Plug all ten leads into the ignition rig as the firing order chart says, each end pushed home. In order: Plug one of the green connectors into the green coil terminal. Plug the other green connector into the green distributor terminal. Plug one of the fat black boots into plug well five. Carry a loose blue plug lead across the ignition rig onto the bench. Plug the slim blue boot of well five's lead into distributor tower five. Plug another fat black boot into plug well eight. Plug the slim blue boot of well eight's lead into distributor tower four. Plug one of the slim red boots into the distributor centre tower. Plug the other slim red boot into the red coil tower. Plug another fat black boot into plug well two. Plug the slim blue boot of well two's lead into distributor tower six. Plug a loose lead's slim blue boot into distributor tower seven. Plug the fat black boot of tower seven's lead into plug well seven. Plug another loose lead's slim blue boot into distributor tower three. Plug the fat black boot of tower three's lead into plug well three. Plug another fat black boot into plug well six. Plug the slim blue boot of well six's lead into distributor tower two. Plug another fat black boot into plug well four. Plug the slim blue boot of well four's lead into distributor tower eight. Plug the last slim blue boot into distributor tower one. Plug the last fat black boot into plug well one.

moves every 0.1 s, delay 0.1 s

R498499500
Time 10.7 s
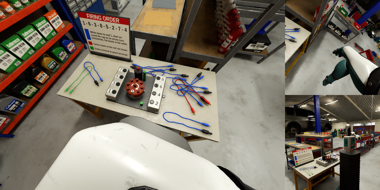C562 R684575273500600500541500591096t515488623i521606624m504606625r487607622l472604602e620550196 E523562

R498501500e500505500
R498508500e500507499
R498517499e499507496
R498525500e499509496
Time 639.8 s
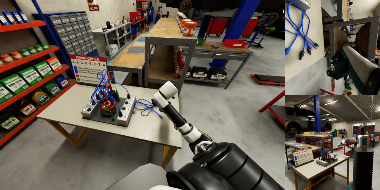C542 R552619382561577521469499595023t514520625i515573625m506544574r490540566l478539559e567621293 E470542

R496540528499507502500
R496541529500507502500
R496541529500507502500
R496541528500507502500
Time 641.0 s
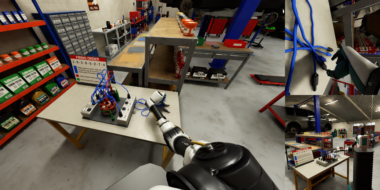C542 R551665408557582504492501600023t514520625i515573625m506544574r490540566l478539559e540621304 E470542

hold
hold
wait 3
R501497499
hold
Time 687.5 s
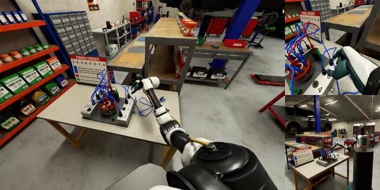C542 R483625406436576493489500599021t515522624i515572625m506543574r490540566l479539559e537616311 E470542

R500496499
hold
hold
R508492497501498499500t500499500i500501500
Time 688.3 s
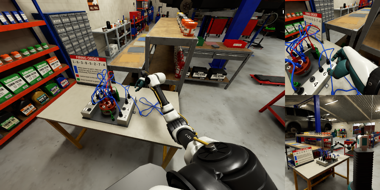C542 R495620402441580487477499597015t515526623i516568625m506543574r490540566l479539559e551612313 E470542

R549489485503484493500i499502501l500500501
R548490485503484493500
R548490485503484493500
R548491484503484493500l500500499
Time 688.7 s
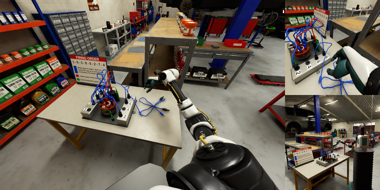C542 R515617396453586479456498590018t515524624i515570626m506543574r490540567l479539560e572603312 E470542

R546491484503485493500
R537491487502488494500
R526492491501491496500
R513495495
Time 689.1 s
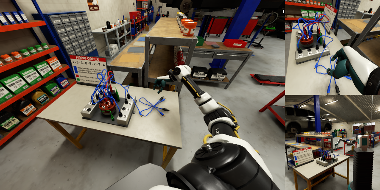C542 R531615391465590475441499581018t515523625i515570626m506543574r490540567l479539559e586591310 E470542

R504498498500499499500
hold
hold
hold
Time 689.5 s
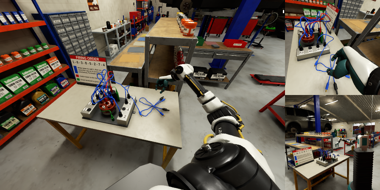C542 R532614391466590474440500580018t515523625i515570626m506543574r490540567l479539559e587590310 E470542

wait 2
Rt500496501i500505501
Rt499486502i499517502
Rt500474501i500528500
Rt500470498i500529497
Rt500478496
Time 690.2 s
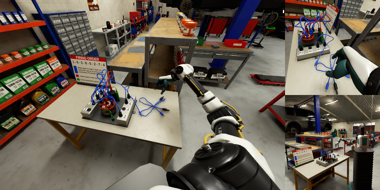C542 R532614391466590474440500580048t515504627i514592627m506543574r490540567l479539559e587590310 E470542

hold
hold
hold
hold
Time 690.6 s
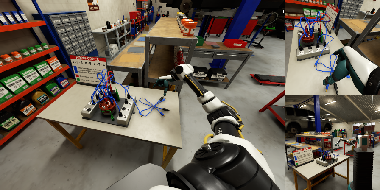C542 R532614391466590474440500580070t515488623i515603624m506543574r490540567l479539559e587590310 E470542

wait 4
B499499507
B496498518
B494497531
B492496544
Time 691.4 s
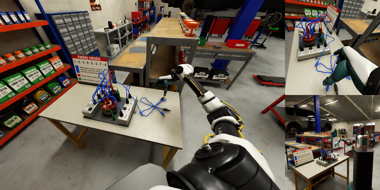C542 R532615391466590474440500580070t515488623i515603624m506543574r490540567l479539559e587590310 E470542

B490495554
B487494563
B487493569
B486492574
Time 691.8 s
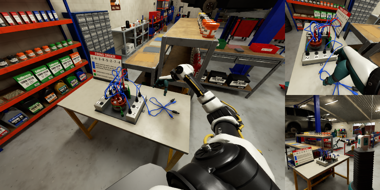C542 R532615391466590474440500580070t515488623i515603624m506543574r490540567l479539559e586590312 E470542

B486492577
B485492577
B486493573
B487493568
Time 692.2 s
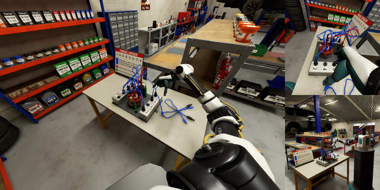C542 R532615391466590474440500580070t515488623i515603624m506543574r490540567l479539559e586590311 E470542

B489494562
B490495553
B492496541
B495497528
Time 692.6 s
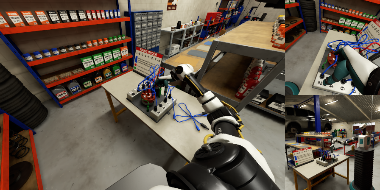C542 R532614391466590474440500580070t515488623i515603624m506543574r490540567l479539559e587590310 E470542

R499498499 B497499515
hold
hold
hold
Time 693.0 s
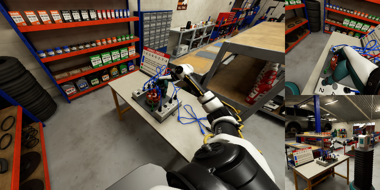C542 R532614391466590474440500580070t515488623i515603624m506543574r490540567l479539559e587590310 E470542

hold
hold
hold
hold
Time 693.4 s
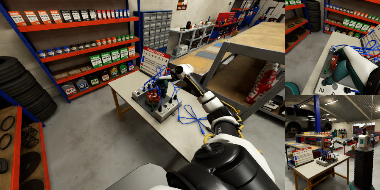C542 R532614391466590474440500580070t515488623i515603624m506543574r490540567l479539559e587590310 E470542

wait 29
R501498499t500502501i500499501
R510497498499497500500t500515501i500488501
R522497498499494500500t500517498
R537500497499490501500t500514497i500487496
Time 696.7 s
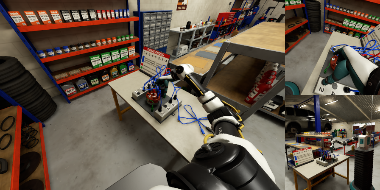C542 R535614390466590473438501578058t515496624i515596626m506543574r490540567l479539559e589588310 E470542

R549505496500488502500t500510491i500489488
R555506494501487502500t501511485i501488483
R556504492501487502500t501511486i501490486
R554503488502488502500t501511491i501490493
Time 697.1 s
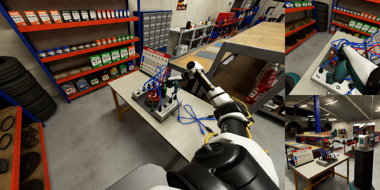C542 R555617389469590468426499567033t516513612i516579611m506543574r490540567l479539559e592581310 E470542

R552506484502489502500t500502499i500499501r500500499
R551512480502490502500t501512497i502490497m500500498r500500497l500500498
R546519477502490502500t500503499i500497499m500501500r500500499l501500500
R542527475503492501500r500500501l500500501
